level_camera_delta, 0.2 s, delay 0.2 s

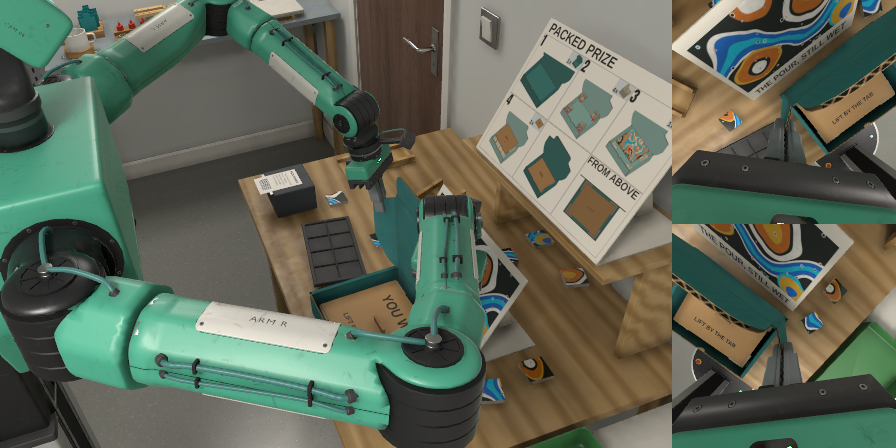R 138 787 784, 9 98 20, 93 -1 -38, 2. L 34 790 1067, 20 98 -9, -47 1 -88, 2. Base. Camera 1020, -5 62 79, 100 7 0

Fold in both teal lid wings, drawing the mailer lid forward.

R464505514508580493498 L482504467500420491498 B500500500
